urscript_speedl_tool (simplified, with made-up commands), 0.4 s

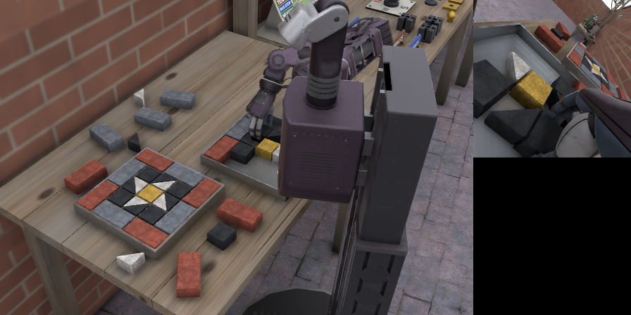R 75 968 1246, 0 100 1, -57 0 -82, 46, tips 13 10 105, 20 68 105, 5 68 105, -9 36 47, -18 35 43. Base. Camera 1002, 0 65 76, 100 0 0

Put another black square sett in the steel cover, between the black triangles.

speedl(in_tool([-0.003, 0.001, -0.037, 0.00, 0.00, 0.00]), a=5)
rq_move(53)
set_thumb([0.000, -0.039, 0.000])
set_index([0.000, 0.031, 0.000])
set_middle([0.000, 0.032, 0.001])
set_ring([0.000, 0.000, 0.008])
set_little([-0.001, -0.002, 0.007])
set_base([0.000, 0.000, 0.000])
